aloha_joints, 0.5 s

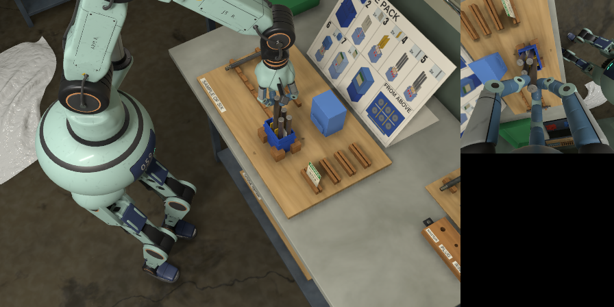R joints -21 13 109 -2 52 -159, 400 156 1033, -2 1 -100, -100 -1 2, 8, tips 0 -22 146, 6 3 145, -7 2 145. Torso joints 286. Base. Camera 619 -594 2067, -22 47 -86, 94 34 -6
[-0.361, 0.228, 1.907, -0.035, 0.908, -2.771, 0.06, 0.000, -0.022, 0.146, 0.006, 0.003, 0.145, -0.007, 0.002, 0.145, 0.286, 0.000, 0.000, 0.000]

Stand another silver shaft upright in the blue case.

[-0.364, 0.309, 2.004, -0.055, 0.703, -2.749, 0.00, 0.000, -0.005, 0.138, -0.007, -0.009, 0.135, 0.007, -0.010, 0.134, 0.286, 0.000, 0.000, 0.000]
